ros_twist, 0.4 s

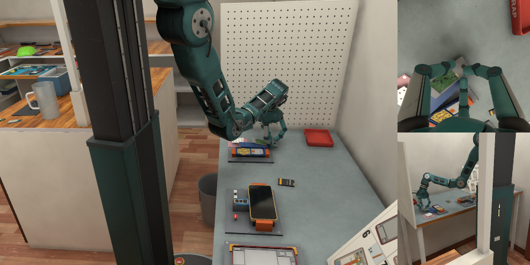R 288 413 28, 22 4 -97, 65 -75 11, 25, tips 0 -27 152, 7 4 145, -24 14 152. Base. Camera 316 -682 629, -27 84 -47, 96 28 -4

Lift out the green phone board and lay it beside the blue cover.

twist: {linear: {x: 0.000, y: -0.001, z: -0.006}, angular: {x: 0.00, y: 0.00, z: 0.00}}
gripper: {position: 0.038}
thumb: {thumb_x: 0.000, thumb_y: -0.048, thumb_z: 0.014}
index: {index_x: 0.049, index_y: 0.028, index_z: 0.017}
middle: {middle_x: -0.052, middle_y: 0.031, middle_z: 0.020}
cmd_vel: {linear: {x: 0.000, y: 0.000}, angular: {z: 0.000}}
